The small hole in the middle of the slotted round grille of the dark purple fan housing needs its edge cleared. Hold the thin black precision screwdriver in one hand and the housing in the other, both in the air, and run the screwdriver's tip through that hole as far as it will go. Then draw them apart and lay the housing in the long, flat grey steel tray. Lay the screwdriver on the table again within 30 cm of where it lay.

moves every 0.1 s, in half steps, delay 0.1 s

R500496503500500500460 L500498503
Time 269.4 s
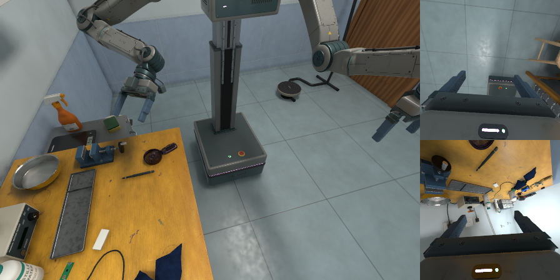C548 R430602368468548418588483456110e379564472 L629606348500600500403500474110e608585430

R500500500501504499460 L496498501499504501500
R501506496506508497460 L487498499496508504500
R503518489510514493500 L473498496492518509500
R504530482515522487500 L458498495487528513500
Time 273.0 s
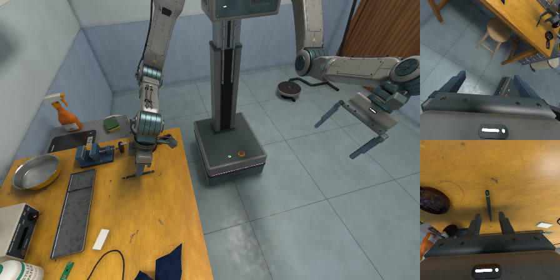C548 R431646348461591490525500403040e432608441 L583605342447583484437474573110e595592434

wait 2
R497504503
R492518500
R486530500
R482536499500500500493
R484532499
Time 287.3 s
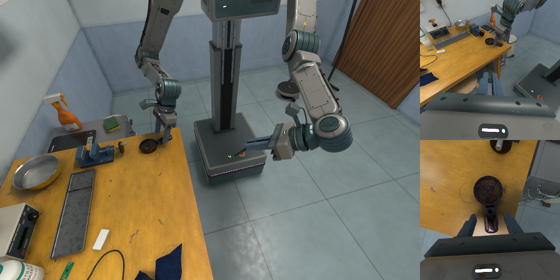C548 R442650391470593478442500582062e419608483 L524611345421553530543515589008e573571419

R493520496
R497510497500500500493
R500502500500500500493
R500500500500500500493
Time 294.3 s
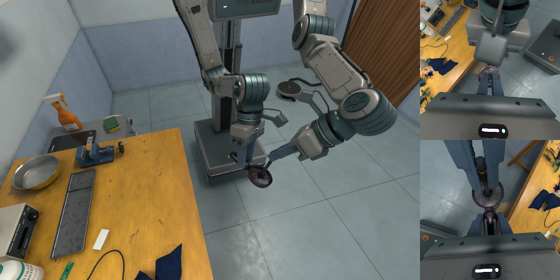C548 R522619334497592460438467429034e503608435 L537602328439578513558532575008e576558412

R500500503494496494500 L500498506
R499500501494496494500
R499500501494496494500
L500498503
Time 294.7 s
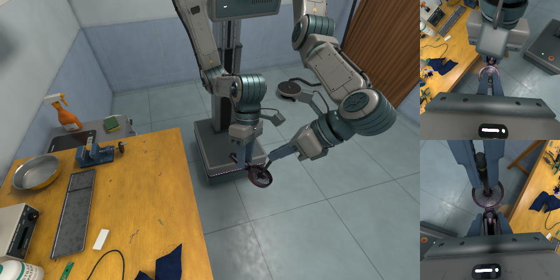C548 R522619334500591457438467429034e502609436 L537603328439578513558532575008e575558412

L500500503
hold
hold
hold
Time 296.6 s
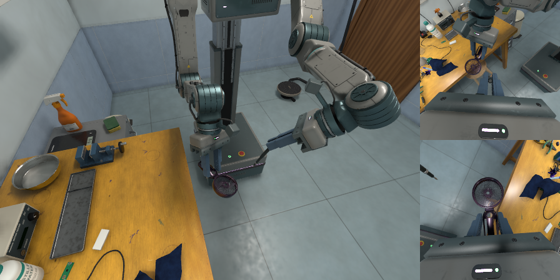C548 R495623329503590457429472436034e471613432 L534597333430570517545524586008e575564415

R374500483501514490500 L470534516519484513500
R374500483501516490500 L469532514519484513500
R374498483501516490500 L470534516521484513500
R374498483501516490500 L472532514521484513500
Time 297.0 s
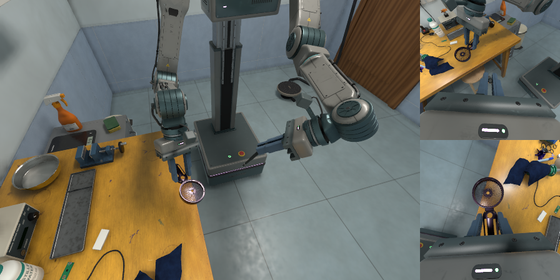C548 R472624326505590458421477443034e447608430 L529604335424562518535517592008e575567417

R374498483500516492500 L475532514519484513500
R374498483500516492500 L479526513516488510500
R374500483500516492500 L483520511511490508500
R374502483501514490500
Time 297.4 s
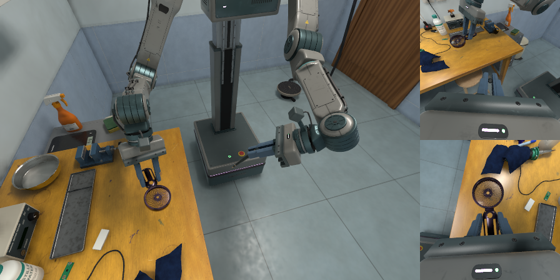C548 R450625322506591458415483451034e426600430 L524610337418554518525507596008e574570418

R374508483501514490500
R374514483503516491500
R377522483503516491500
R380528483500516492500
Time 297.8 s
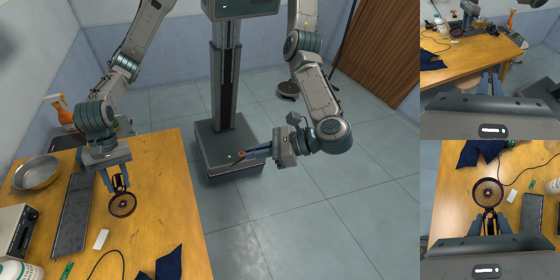C548 R427626319508591459410489458034e412591430 L522611338416552517523505597008e574571418

R381536484500514492500
R382542483500514492500
R385546483501514493500
R397544485501514493500
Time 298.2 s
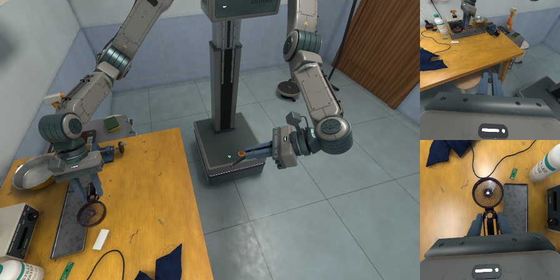C548 R406633315509591459406495466034e407584429 L522611337416552517523505597008e574571418

R411540488500512494500
R435530492500508497500
R456520496500506497500
R477510500
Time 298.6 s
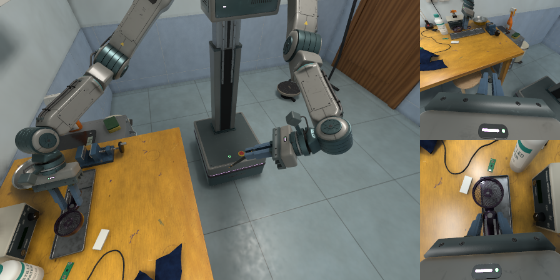C548 R389641312510590458404499473034e408580422 L522612337416552517523505597008e574571418

hold
hold
hold
hold
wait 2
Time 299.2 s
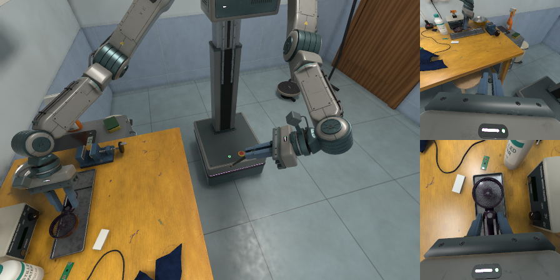C548 R386643312510590459403500475034e409579420 L522611337416552517523505597008e574571418

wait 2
R501508501497500500500
R501520501494500500500
R501532501493500499500
R499534501493500499500
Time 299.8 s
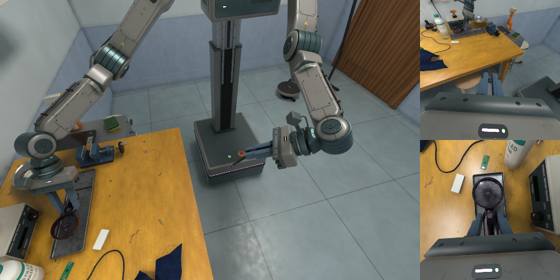C548 R386645312511590457403499475034e409580420 L522611337416552517523505597008e574571418

R500530503
R500524503
R503516503
R503510503500500500514
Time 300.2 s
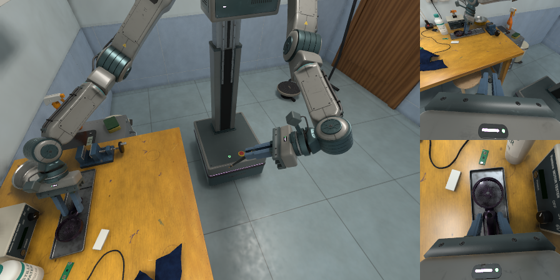C548 R386651312511588455403499475034e411581420 L522611337416552517523505597008e574571418

hold
hold
hold
hold
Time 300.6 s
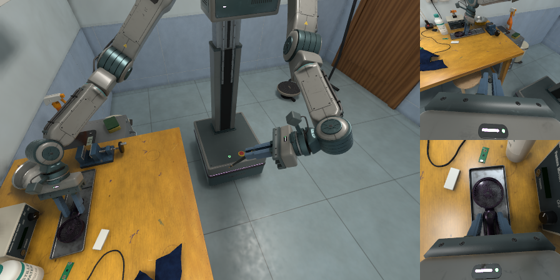C548 R386653312511589455403500475036e412581419 L522611337416552517523505597008e574571418

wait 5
R501494504
hold
hold
hold
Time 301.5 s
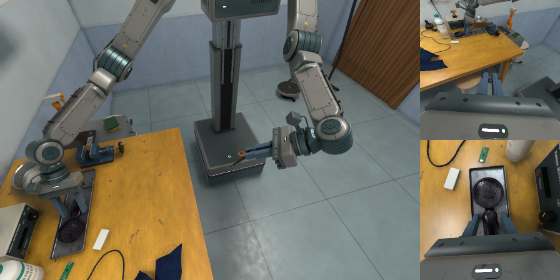C548 R386653312511589455403500475048e412581419 L522611337416552517523505597008e574571418

R509478506
R517456505
R530422510
R543398514499498501500
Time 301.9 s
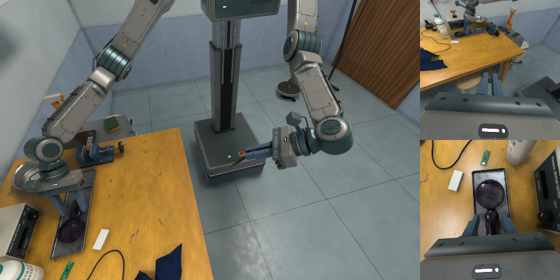C548 R387649312511589455403500475048e411582421 L522612337416552517523505597008e574571418

R561388518499494501500
R581396520499488499500
R601412526499480499500
R615430529499474499493
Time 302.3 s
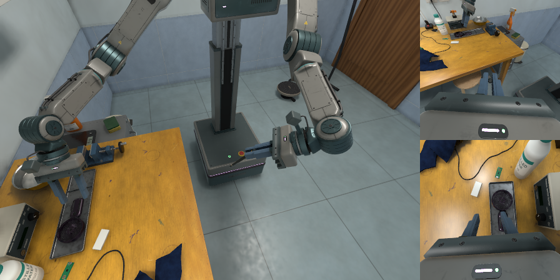C548 R398631315513588455404499471048e403581429 L522611338416552517523505597008e574571418

R626446531499468499500
R630458533497466497500
R633464533497464497500
R635466534497464497500
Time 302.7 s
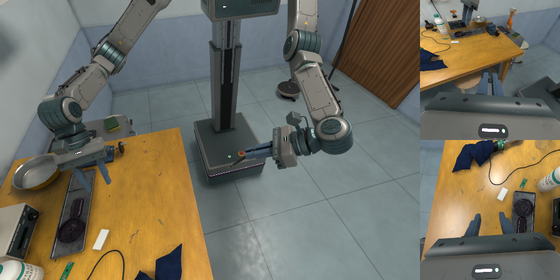C548 R420622320521588457411498454041e401582433 L522611337416552517523505597008e574571418

R635466534497462497500
R633466535496462499500
R632466534496464499500
R632466534497464500500
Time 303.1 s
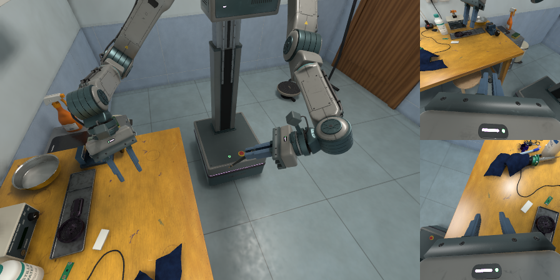C548 R443617325531587461424498435041e406587434 L522611337416552517523505597008e574571418

R632466534499464499500
R632466534499464499500
R630466535496464499500
R630466535496464499500
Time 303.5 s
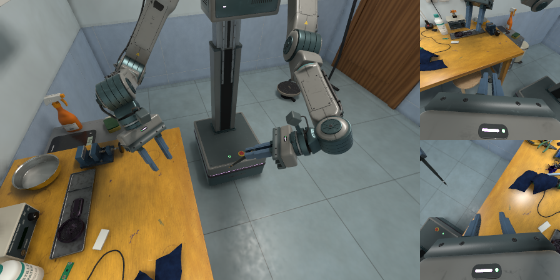C548 R466611331539586467440497420041e418595431 L522611337416552517523505597008e574571418

R630466535496464499500
R630466535499464499500
R630466535499464499500
R629470534497464500500
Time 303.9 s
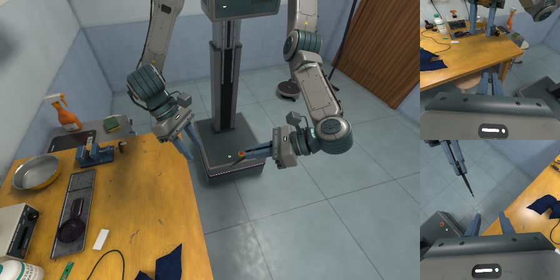C548 R489606337546585475458496409041e435602426 L522611338416552517523505597008e574571418

R620484529497468500500
R605502522497476500500
R574516511499486499500
R544524504
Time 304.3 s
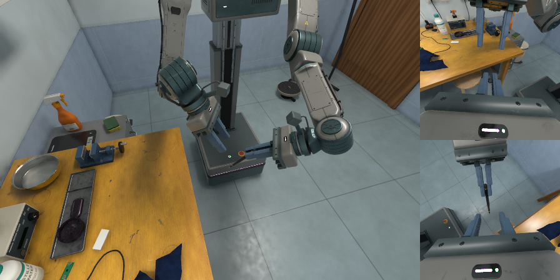C548 R509604341550585482475494403041e457607423 L523611337416552517523505597008e574571418

R520518500500498500500
hold
hold
hold
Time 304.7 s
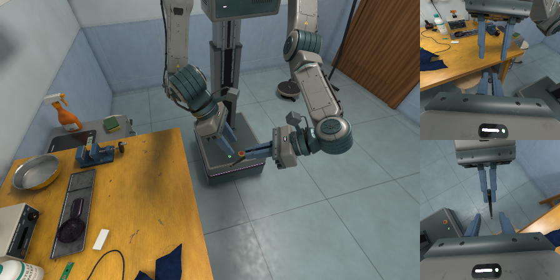C548 R513608341551585483477494403041e463608424 L522611337416552517523505597008e574571418

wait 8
R501498501
hold
hold
hold
R507508501
R514520497
R523534494
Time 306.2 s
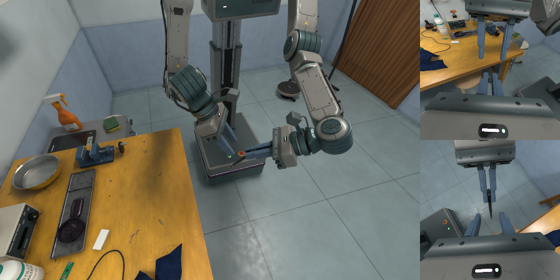C548 R513608340551585483477494403041e463608424 L522611337416552517523505597008e574571418

R527542493501500501500
R527540493
R523534494500500500493
R517522497500500500500
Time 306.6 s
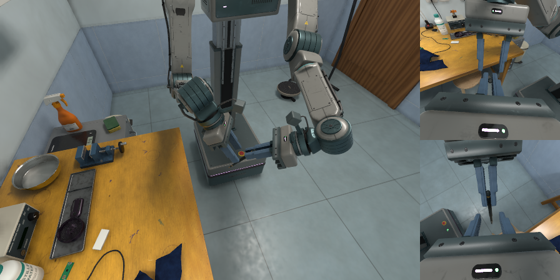C548 R517615339550585484477495403041e468609426 L522611337416552517523505597008e574571418

R510514498
R506506500
R504500501500500500493
hold
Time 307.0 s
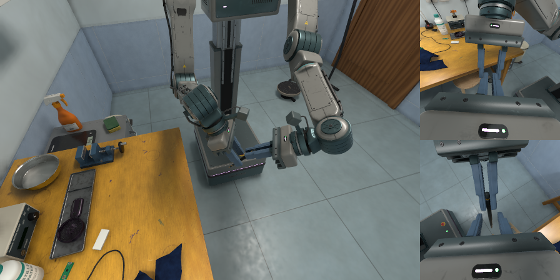C548 R519619338550585484477495403034e470610426 L522611337416552517523505597008e574571418

R501496501500500500493
R500496503
R500496503500500500493
hold
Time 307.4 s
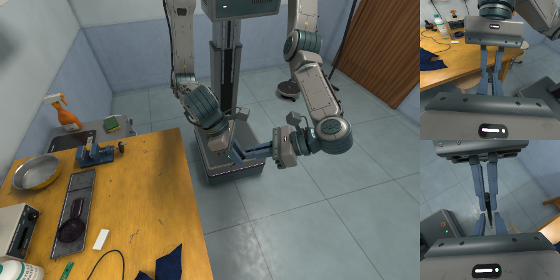C548 R519619338550585484477495403020e470610426 L522611337416552517523505597008e574571418

R501498501500500500495
hold
R501498501500500500497
hold
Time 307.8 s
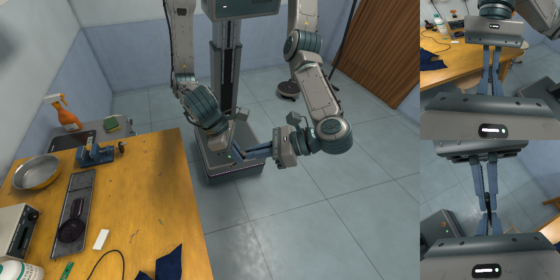C548 R519619338551585484477496403008e470610426 L522611337416552517523505597008e574571418

L501496504500500500532
hold
hold
hold
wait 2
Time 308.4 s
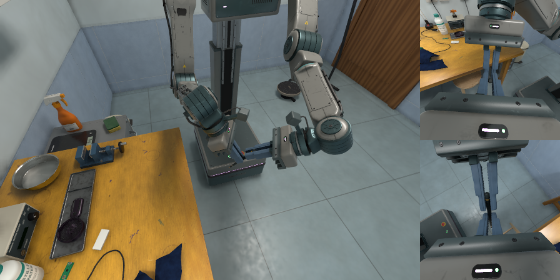C548 R519619338551585484477496403007e470610426 L522612337416552517523505597018e574570418

R501496504
hold
hold
L511490503
R499498501499500501500 L525482500
